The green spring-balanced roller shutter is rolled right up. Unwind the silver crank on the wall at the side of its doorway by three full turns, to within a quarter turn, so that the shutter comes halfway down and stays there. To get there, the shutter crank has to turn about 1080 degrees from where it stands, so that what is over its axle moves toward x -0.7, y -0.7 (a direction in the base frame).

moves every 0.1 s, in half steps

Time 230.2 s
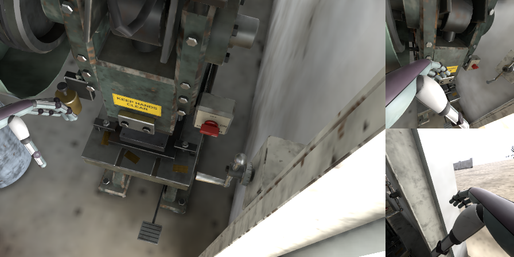C564 R524714219510560579596475507114t515476637i521609641m504609641r487610636l472611618e440629134 L437697336569567472465498406114t515524637i521391641m504391641r487390636l472389618e334629261

R499498498 L499498498t503499500i500501500m500501500r500501500l500501501
Lt499489503i500512502m500516501r500515502l499495497
Lt496485503i501516502r498516502l498504502
Lt496483503i504516502m500516500r499516501l497514506
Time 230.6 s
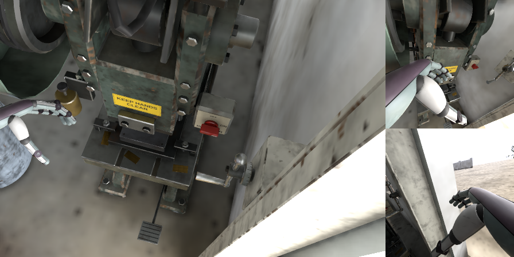C564 R524714219510560579596475507114t515476637i521609641m504609641r487610636l472611618e440629134 L437697336569567472465497406093t513512640i522404642m504405641r486404638l471390618e334629261

Lt499483501i504517501m500514499r500516500l497513506
Lt502483500i503516500m500513500r501515499l499514505
Lt502484499i500516499m500512500r501515498l501514504
Lt502489499i499516498m500511500r501511498l502514503
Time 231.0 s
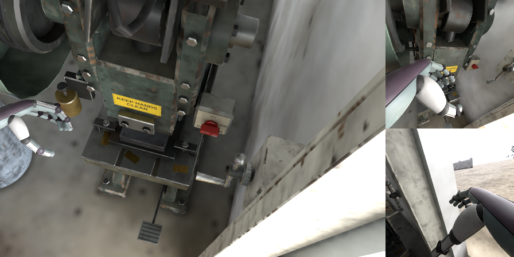C564 R524714219510560579596475507114t515476637i521609641m504609641r487610636l472611618e440629134 L437697336569567472465497406055t514492640i525424642m504421641r487423636l469410626e334629261

Lt501494499i498515497m500509499l501510502
Li498515496r500503500l501506500
Li498515496l501505500
Li498514495l501504500
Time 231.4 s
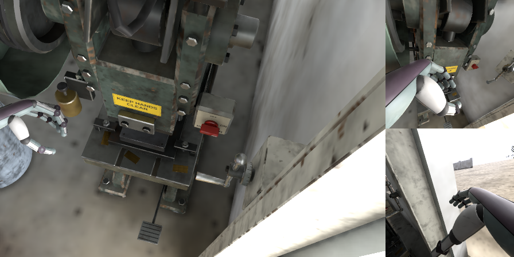C564 R524714219510560579596475507114t515476637i521609641m504609641r487610636l472611618e440629134 L437697336569567472465497406037t515488640i522443638m504428640r487427636l471419627e334629261

Li498514494l500505500
Li498513493
Li498513493l500503499
Li498512492l501503499
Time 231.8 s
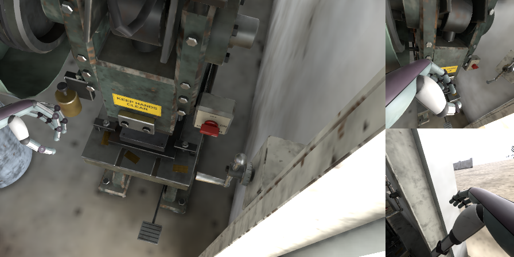C564 R524714219510560579596475507114t515476637i521609641m504609641r487610636l472611618e440629134 L437697336569567472465497406029t515488640i520460629m504428640r487427636l471424626e334629261

Li498512491l501503499
L496498498i499511491l501504499
Li500511490l500504499
Li499510490l500504499
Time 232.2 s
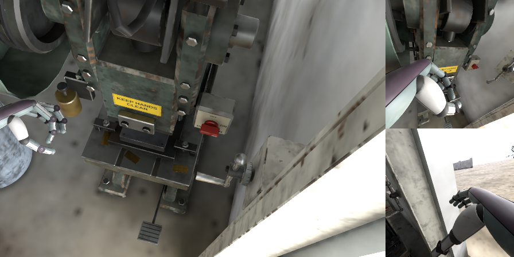C564 R524714219510560579596475508114t515476637i521609641m504609641r487610636l472611618e440629134 L436697336569567472465497406022t515488640i518475617m504428640r487427636l472429625e334629261

Li499509490l500504499
L499498498i499506491l500504498
Li499503493l500504498
Li499501495l500504498
Li500500495l501504498
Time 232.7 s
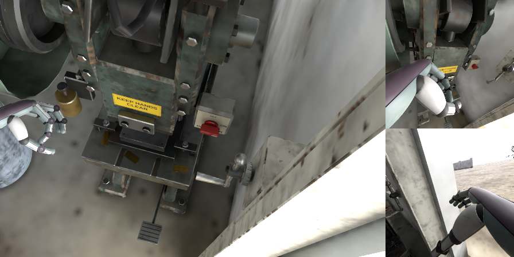C564 R524714219510560579596475508114t515476637i521609641m504609641r487610636l472611618e440629134 L436697336569567472465497406018t515488640i517482605m504428640r487427636l472435622e334629261

L504496499502500499500i500500495l501504498
L517494503507502500500i500500495
L538490505513504498500i500500495
L561488505519506499500i500500495e539492516
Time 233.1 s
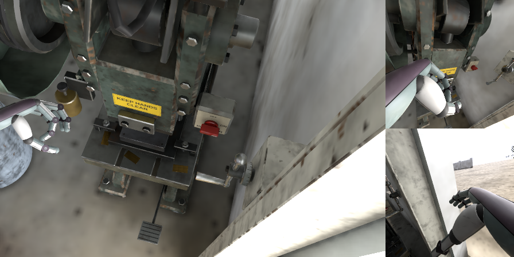C564 R524714219510560579596475507114t515476637i521609641m504609641r487610636l472611618e440629134 L440696337569568474464502407018t515488640i517482598m504428640r487427636l473438621e335629262

L585484505526508498500i500500495e555490522
L607484504532508497500i500500495e569490527
L627486502536508496500i500499495
L645492496538508495500i500499496
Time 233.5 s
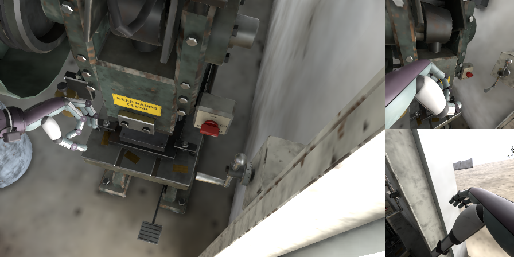C564 R524714219510560579596475507114t515476637i521609641m504609641r487610636l472611618e440629134 L458694338569571483459518411018t515488640i517481592m504428640r487427636l473438621e345628266

L658498490539508492500i500499496
L666504481537506490500i500499496e598514560
L669510474535502490500i500499496e601524565
L663520469530498491500i500499496e599536572
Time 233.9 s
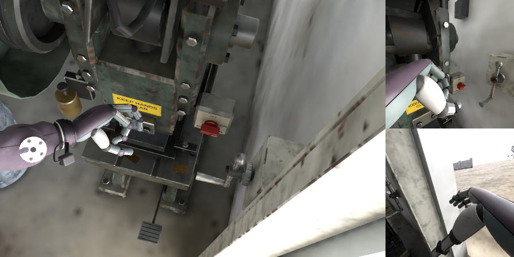C564 R524714219510560579596475507114t515476637i521609641m504609641r487610636l472611618e440629134 L485695337571570495458538418019t515488640i517480587m504428640r487427636l473438621e361629275

L653528466524492492500i500498496e597546576
L639534464518488494500i501498496e591556578
L620540465510484497500i501498496e585564579
L600544467503480500500i501498496e576570578
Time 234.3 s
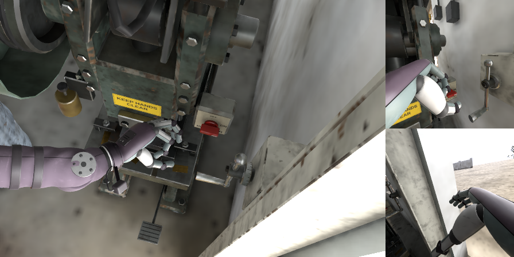C564 R524714219510560579596475507114t515476637i521609641m504609641r487610636l472611618e440629134 L508701332573568507464547420020t515488640i518478582m504428640r487427636l473438621e376637288

L579548473496478505500i500498496e567574575
L558548475489478508500i500498496e556578571
L540548481485478511500i500498496e547578565
L524544482482480513500i500498496e537576557
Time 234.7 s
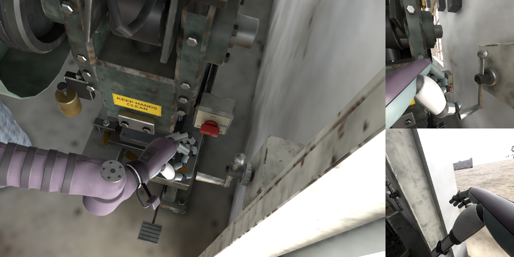C564 R524714219510560579596475507114t515476637i521609641m504609641r487610636l472611618e440629134 L518710328568572512472541413022t515488640i518475576m504428640r487427636l473438621e386649300

R497498500 L514540485482482516500i500497497e530570552
L505536486480486517500i500497497e523562542
L500530490482490516500i501497497e519554536
L497524492484492512500i501497497e512544526
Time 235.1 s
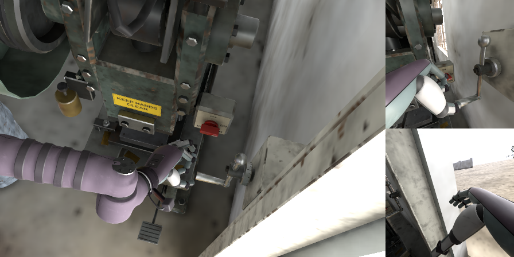C564 R524714219510560579596475507114t515476637i521609641m504609641r487610636l472611618e440629134 L519716326560579509476529407024t515488640i519471572m504428640r487427636l473438621e390660307

L495516494489494508500i501497497e508532519
Li500497497e505520511
L496502498i500497497
Li500497497
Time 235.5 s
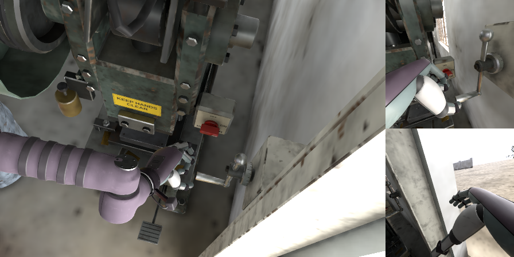C564 R524714219510560579596475508114t515476637i521609641m504609641r487610636l472611618e440629134 L519718326558581507478524406026t515488640i519467568m504428640r487427636l473438621e391664310

hold
hold
R483502507500496500500 L509510499
R466508517498492501500 L523526498
R441514531498486504500 L539544499
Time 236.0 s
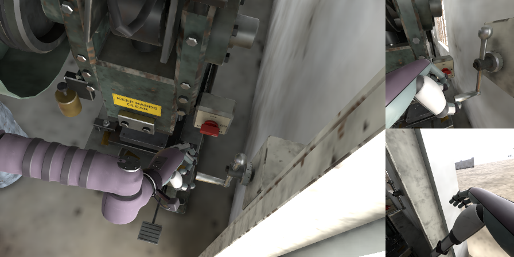C564 R521715220507560579596475510114t515476637i521609641m504609641r487610636l472611618e439629134 L521720326558581507478524406026t515488640i519466567m504428640r487427636l473438621e392665310

R424518538496482505500 L549558499
R410520540495480506500 L552564500500500500500
R405520539494478505500 L552568500
R403520536494476505500 L547562500
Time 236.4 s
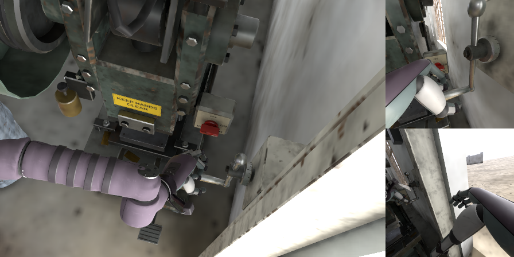C564 R506718227497563578595479522114t515476637i521609641m504609641r487610636l472611618e438629133 L530731326558581507477524406026t515488640i519466567m504428640r487427636l473438621e401672310

R405522532494476505500 L540556498
R416520527495480504500 L532546499
R430516519495484504500 L523536498e526534498
R455508510 L512522499
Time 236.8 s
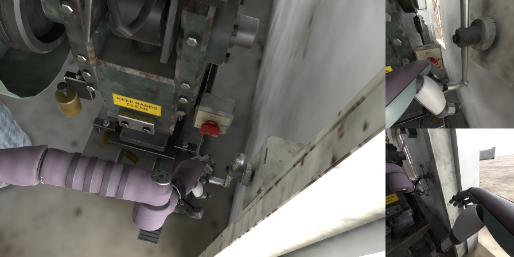C564 R493722231487565575593481532114t515476637i521609641m504609641r487610636l472611618e436628133 L535739326558581507477524406026t515488640i519466567m504428640r487427636l473438621e408679309

R476502505
R491500501
R497500500500498500500 L499500498
Li501500500
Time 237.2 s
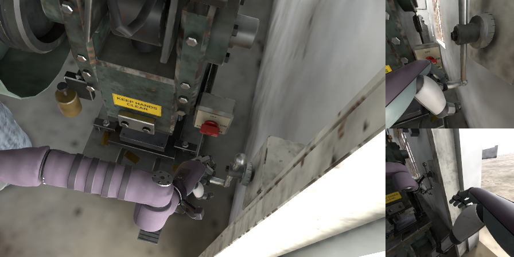C564 R491722231486565574592482534114t515476637i521609641m504609641r487610636l472611618e435628133 L536740326558581507478524406026t515488640i519465566m504428640r487427636l473438621e409680309

Li501501500
hold
Lt499480500m499507502r499508501l499513496
R497498500 Lt502467492m500514494r499514496
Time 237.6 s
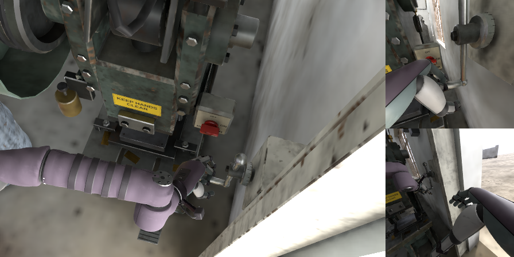C564 R491722231485565574592482534114t515476637i521609641m504609641r487610636l472611618e436628133 L536740326558581507478524406015t515479640i520466567m504431641r487431636l472445619e409680309

Lt503466490i499500500m500514494r500514495l499512496
Lt505468486i498499500m501514493r501514494l501511494
Lt504477490m501513493r502513494l502511494
Lt504480489m501513492r502513493l502510494
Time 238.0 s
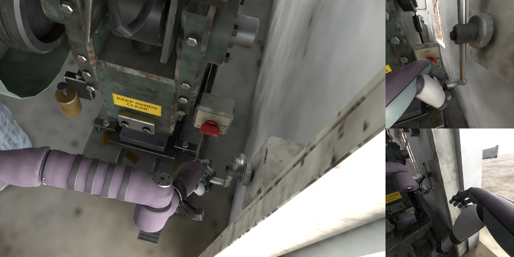C564 R491722231485565574592482534114t515476637i521609641m504609641r487610636l472611618e435628133 L536740325558581507477524406000t517449631i518465566m505450632r488450628l473460612e409680309

Lt505480489i500500501m500512492r502512492l502510493
L499498506500500500500i501502500m500511491r502511492l502509492
Lt506482489i502503501m500511491r501511491l502509492
Li502504500m501510490r501510491l501509492
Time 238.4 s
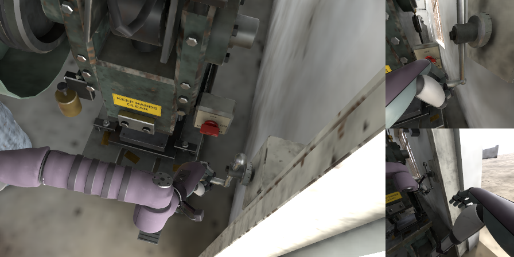C564 R491722231485565574592482534114t515476637i521609641m504609641r487610636l472611618e436628133 L536740325558581507477524406000t518448631i520466567m505462623r490465617l475470604e409680309

Lt507482488i503504499m501510490r501509490l503508491
hold
Lt506481488i499499500m501509490r502508490l501502495
Li497497499m500509489r502508490l500500496
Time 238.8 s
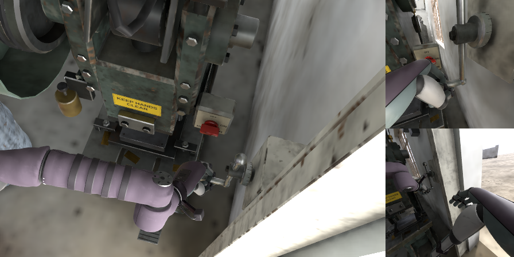C564 R491722231485565574592482534114t515476637i521609641m504609641r487610636l472611618e436628133 L536740325557582507476524406000t518449631i520466566m505466619r491471609l477474597e409680309

L499500506r503507490l499499498
L502502516m500507491r502507489l499499497
L504502529502498499500t503483489i500501503m500506493r502506491l499499497
L510500555506498498500t500483489i501502505l499499497
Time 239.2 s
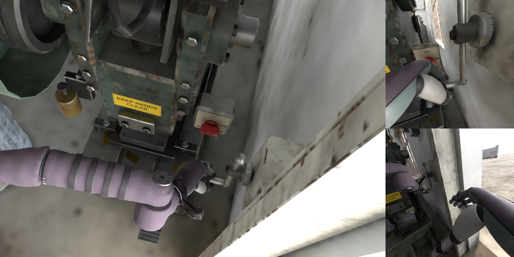C564 R491722231485565574592482534114t515476637i521609641m504609641r487610636l472611618e436628133 L536740326558581507476525406000t518447630i518464563m505468616r493474604l476474592e409681309

L517494582509498499500
L522474610510496497500t498482488i502502505l501500497
L526450622512498499500t495481488i502501507m500505493l502500496
L524422616512498499500i502501508r501504495l502501495
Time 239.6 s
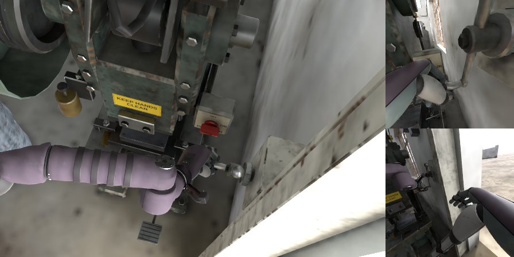C564 R491722231485565574592482534114t515476637i521609641m504609641r487610636l472611618e436628133 L540737340559580513478531408000t517448630i520464563m505469617r493476601l477474588e411683309

R498498501 L519398605510500497500r501504494
L514374581t494480488i500500508r502504493
L509356557503500498500t494480487i499500508r502504492l499502501e506482488
L501340529e504470485
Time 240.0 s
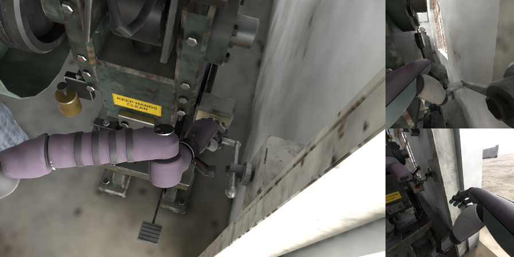C564 R491722232485565574592482534114t515476637i521609641m504609641r487610636l472611618e435628133 L543723353559579517478536409000t517448630i521464565m505469617r494477600l477475586e412682307

L494330499
L481316464494500499500t500482488i497503502l500499504
R496498495 L476322433492500499500l500498505
R495498494 L471340405489500498500i496504500l500498505
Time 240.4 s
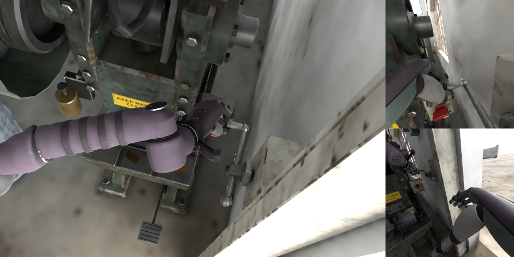C564 R491722232485565574592482534114t515476637i521609641m504609641r487610636l472611618e435628133 L542700351558580515477534409000t517447630i519464565m505468618r493474602l477474592e411675305

L467366383487500499500t500483488l500499502
L465400370486498501500t499483488i499504501l500500498
L462428359484498502500i502504502l500502495
L461456353484498502500
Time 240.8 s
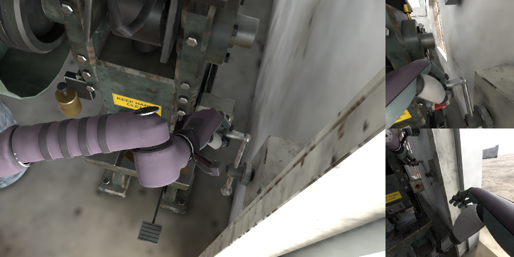C564 R491722231485565574592482534114t515476637i521609641m504609641r487610636l472611618e435628132 L537686334558581508476526407000t516444629i518465565m505465618r492471605l477474589e408666302

L461484350484498502500t500485489i503501503l500501499
L462516352485496503500t499485489i503502506e487480492
L465544360484496505500t498485489i503501507e495492496
L467574373484496505500i503501508e501502502
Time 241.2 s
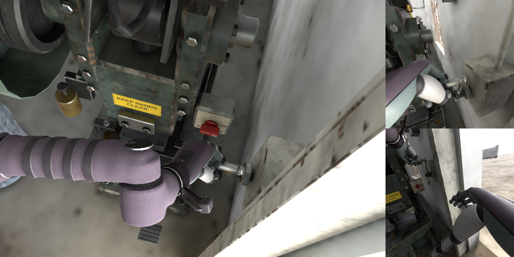C564 R491722231485565574592482534114t515476637i521609641m504609641r487610636l472611618e435628133 L532687313557582502475519405000t516444629i520464564m505464618r492470606l477475589e404661301

L473598391485496503500t497485488e504506502
L478622412t496485488i502500507e512516506
L483638436490494503500e517526510
L489652461e522536514
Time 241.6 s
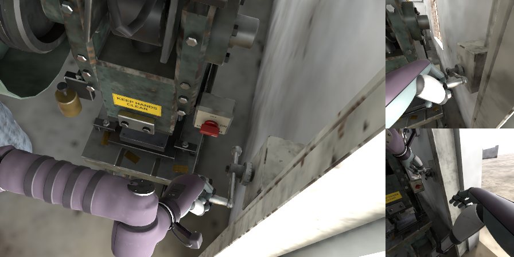C564 R491722231485565574592482534114t515476637i521609641m504609641r487610636l472611618e435628133 L529703300556583499475515404000t516444629i522463564m505466618r493473603l477475589e403661301

L496656488494496502500t502486489i497502503e526548518
L503654518t501486489i497502504e528556522
L509650543500498500500e529562523
R498498501 L514636567503498498500i498500507e525562524
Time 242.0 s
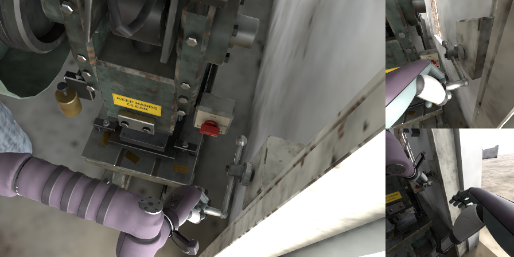C564 R491722231485565574592482534114t515476637i521609641m504609641r487610636l472611618e436628133 L530722302555583501475517405000t516446629i519463560m505467618r494477599l477475589e406667304

L520624589505496496500e525566524
L525604613506496495500t500484489e520566525
L528580631508498494500e518560522
L531550645509498496500e516552518
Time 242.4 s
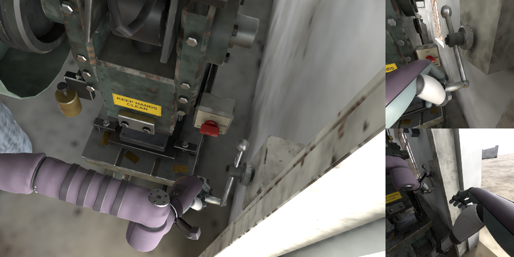C564 R491722230485565575592482534114t515476637i521609641m504609641r487610636l472611618e436628133 L533737316557582506476524406000t517448629i518462559m505469618r495479597l477474590e408676307

L531520655511498495500i503501508l500500499e508538514
L531484655511498495500e507528510
L529450649511498495500t498481489l501501498e508520504
L524416636508498497500t496480489i501501508l501502497e507510500
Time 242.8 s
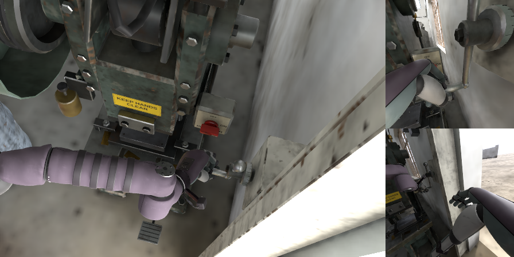C564 R491722231485565574592482534114t515476637i521609641m504609641r487610636l472611618e436628133 L539739337559579513477532408000t517449629i522463561m505470618r495479598l477474590e410681308

R496498498 L519388615506498498500t495480488i499500507e508498494
L513366589504498499500t494480488i497500507l501504495e507488490
L508348566504498499500e509480486
R495498496 L500336534
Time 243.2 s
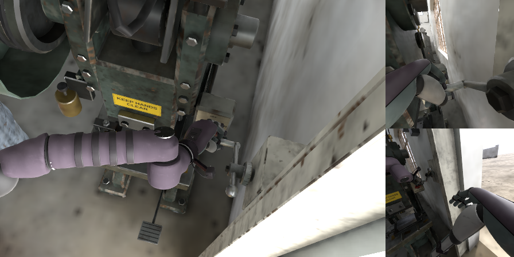C564 R491722232485565574592482534114t515476637i521609641m504609641r487610636l472611618e435628133 L542724353559579517478536409000t516448629i520462563m505469618r494478599l477476586e412681308

L495328506
L487330475494500499500t501483489i501503503l499497505
L481340447491500501500l498495508
L477354420488500501500i502503503l498494509
